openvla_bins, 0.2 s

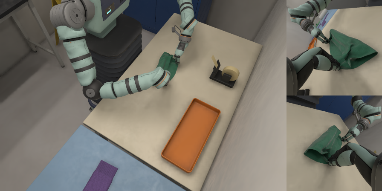R 109 -62 1052, 8 52 85, 45 -78 44, 0, tips 12 35 106, 18 41 105, 3 39 106. L 188 -187 1127, 5 56 83, 39 -77 50, 0, tips 12 -34 106, 18 -41 105, 3 -37 105. Base. Camera 883, -1 -52 -85

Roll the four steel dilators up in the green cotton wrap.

126 125 126 123 131 126 0 128 128 128 128 128 128 128 128 128 126 125 126 127 132 126 0 128 128 128 128 128 128 128 128 128 128 128 128
